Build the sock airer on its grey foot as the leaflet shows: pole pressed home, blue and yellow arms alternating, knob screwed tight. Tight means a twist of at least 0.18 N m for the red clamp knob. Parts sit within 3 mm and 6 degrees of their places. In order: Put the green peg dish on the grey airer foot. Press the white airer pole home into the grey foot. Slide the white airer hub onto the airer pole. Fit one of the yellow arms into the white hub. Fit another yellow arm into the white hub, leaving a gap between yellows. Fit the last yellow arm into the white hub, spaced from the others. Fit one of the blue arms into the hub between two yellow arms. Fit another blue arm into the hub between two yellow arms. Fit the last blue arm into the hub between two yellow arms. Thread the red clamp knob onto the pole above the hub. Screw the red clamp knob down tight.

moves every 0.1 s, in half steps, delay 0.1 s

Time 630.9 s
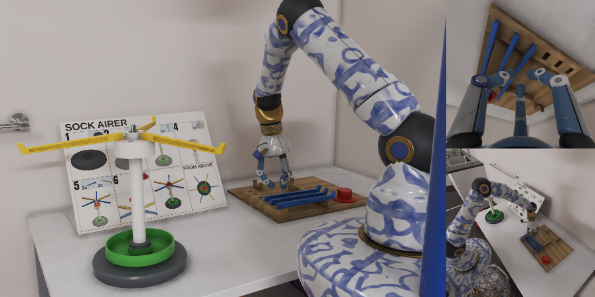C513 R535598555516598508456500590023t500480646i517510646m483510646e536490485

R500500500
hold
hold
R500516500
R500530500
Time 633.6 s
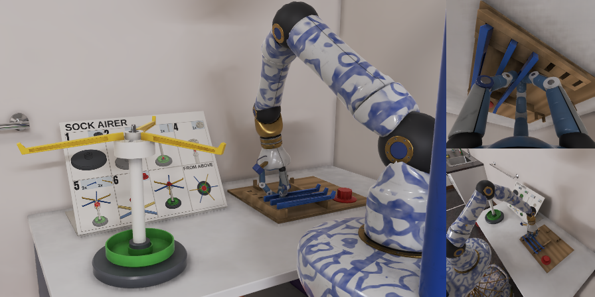C513 R535607555515598508456500590003t500486646i507505645m495504646e534494488

Rm524483478
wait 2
R500486500
R500476500
R500472500
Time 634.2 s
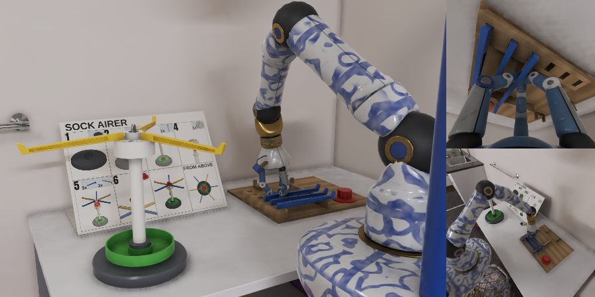C513 R535606555515598508456500590002t500486646i506504644m496504645e534493487

R500470500500498500500
R500462500501494503500i476485480m523482479
R497454497502490507500
R487434487506480515500
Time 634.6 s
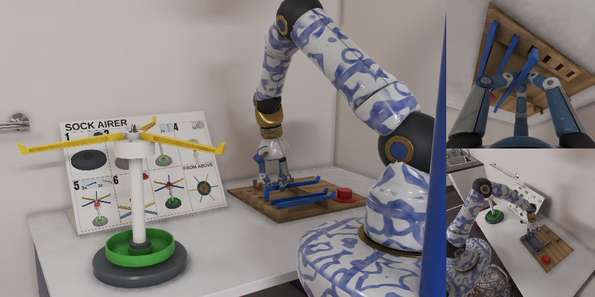C513 R534599555514599509454499589002t500486646i506504644m496504645e536489485

R477414475508470520500
R459402459511464523500
R443400449513458523500t500523486m526484477
R433404442515456520500
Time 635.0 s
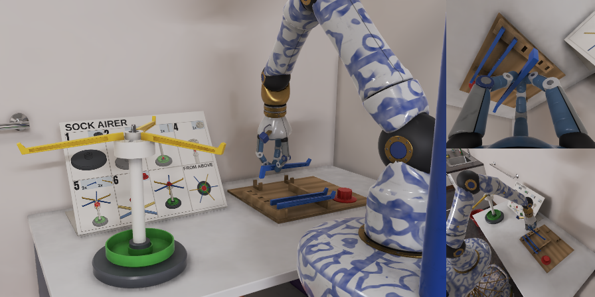C513 R529582550498599517438486577002t500486646i506504644m495504645e548475474

R427410435516454516500
R418418430516452510500
R414422429513452504500
R410428430513452500500
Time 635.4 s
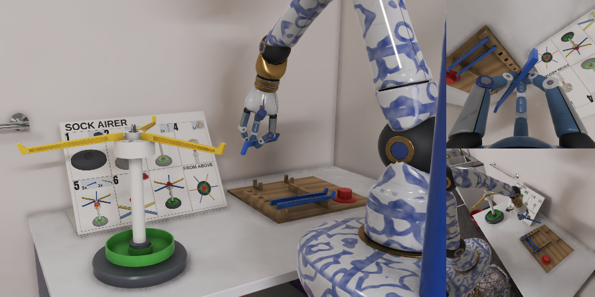C513 R513562536480595525418470549002t500486646i506504644m496504645e560465457

R408434429514452496500
R405440426515450494500
R403442425515448492500
R403448425516448491500
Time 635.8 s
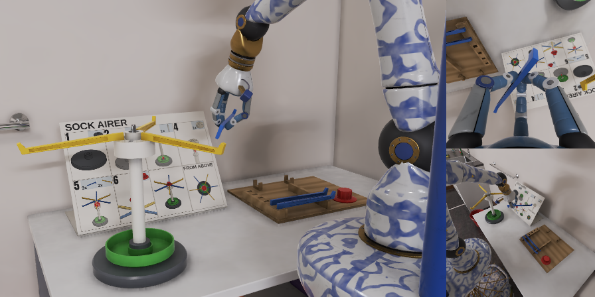C513 R493548520472592526406468513002t500486646i506504644m496504645e564463448

R398452426515448488500
R394456425514446484500
R394462425511444480500
R392468426508442477500
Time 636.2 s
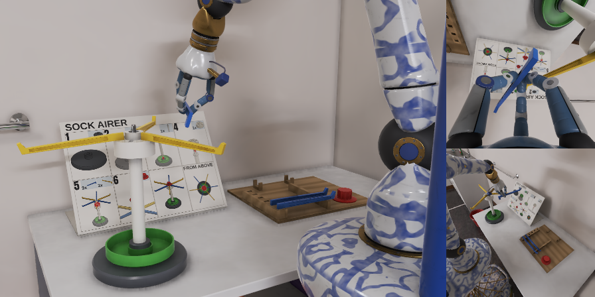C513 R472537504471592526406478472002t500486646i506504644m496504645e558463447

R389474427506440475500e407534513
R391486430504440474500
R400496435503444473500
R419512452499454478500
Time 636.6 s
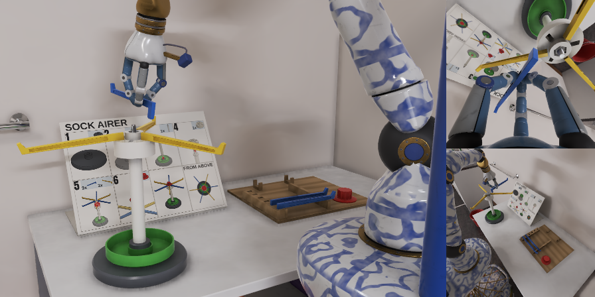C513 R446531485481596518429499429002t500486646i506504644m496504645e533474451

R443526468497464484500
R472528484498480493500
R492522497
R502514501
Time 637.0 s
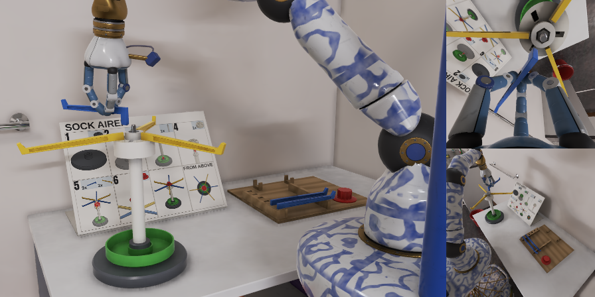C513 R436536479487598514446505416002t500486646i506504644m496504645e524482452

R501508503500500500500
hold
hold
hold
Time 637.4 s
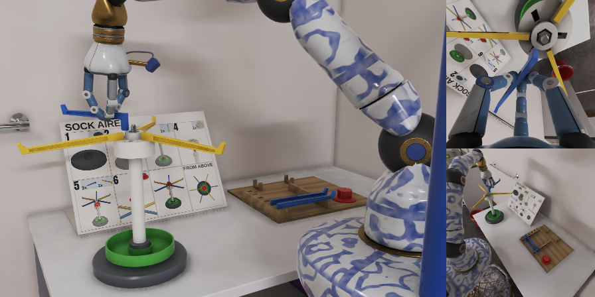C513 R436537479487598514446505416002t500486646i506504644m496504645e524482452

R500500500
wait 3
R498506499504502501500
R494512500506504502500
R496512501
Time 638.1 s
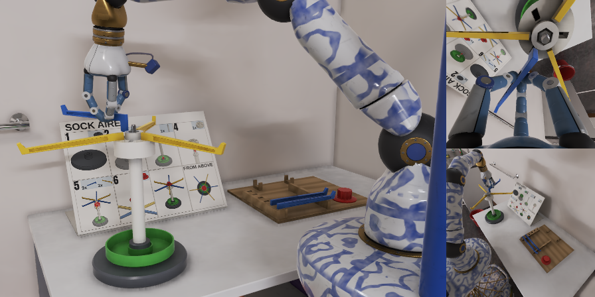C513 R436538479487598516445506416002t500486646i506504644m496504645e524482452

R498510499
R500510500
R500510500
R502512501
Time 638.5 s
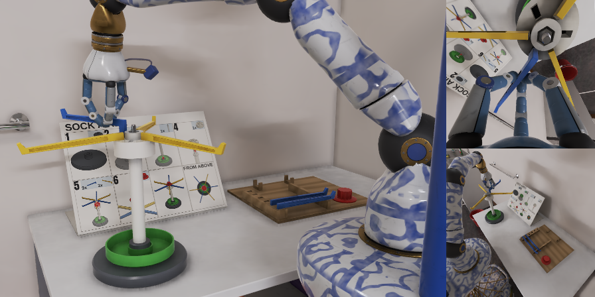C513 R435541479487598517445507417002t500486646i506504644m496504645e523482451

R502516501
R500518500
R500518500
R500514500
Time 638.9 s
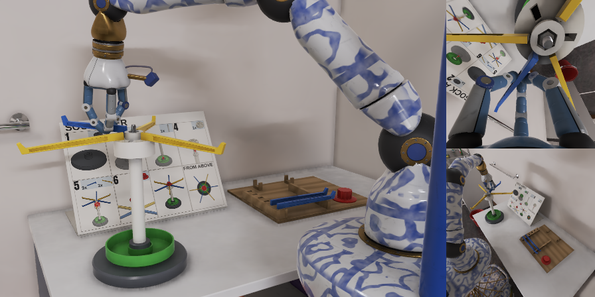C513 R435545479487598517445507417002t500486646i506504644m496504645e523482452

R500508500
R500504500
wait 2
R500500500t500512494i487492491m514491490
Rt500500499i499500500m501500500
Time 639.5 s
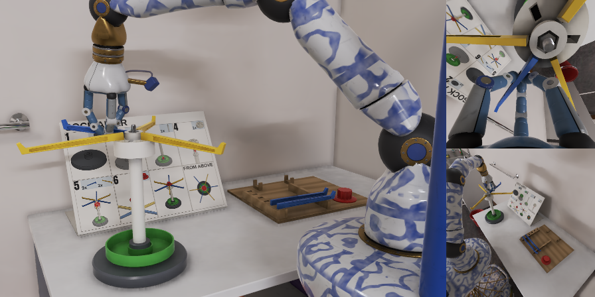C513 R435546479487598517445506417002t500486646i506504644m496504645e523482452

Rt500499500i501500500m499500500
Rt500499500i501501500m499501500
Rt500499499i501501499m499501499
Rt500498499i502501499m498501499
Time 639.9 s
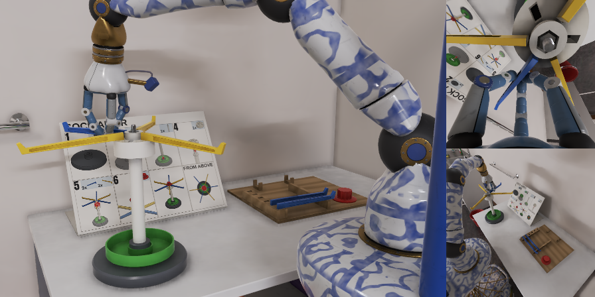C513 R435546479487598517445506417007t500484647i508506645m494506646e523482452

Rt500494500i506503501m491504500
Ri507503502m490504501
Rt500497501i507503502
Rt500501500
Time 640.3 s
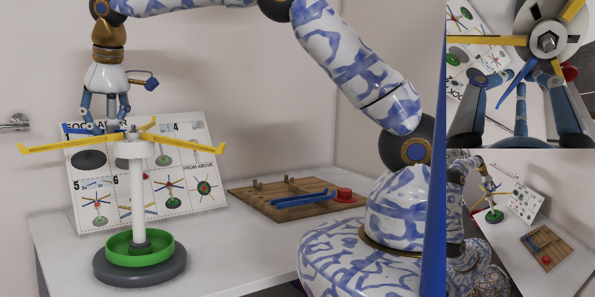C513 R435546479487598517445506417022t500478646i514509646m485510646e523482452

Rt500502500
Rm499500500
Ri501500500
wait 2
R504466508501508503500
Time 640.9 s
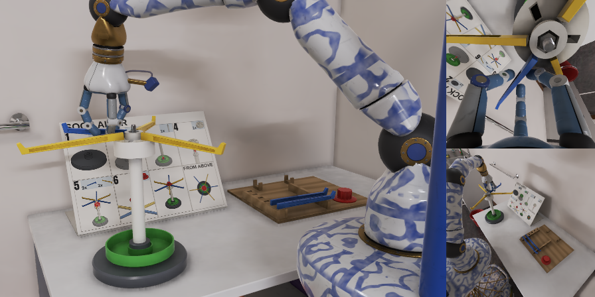C513 R435546479487598517445506417023t500480646i517510646m483510647e523482452

R511434518503518509500
R535428546504534520500
R563442572503548528500
R585466585502554532500
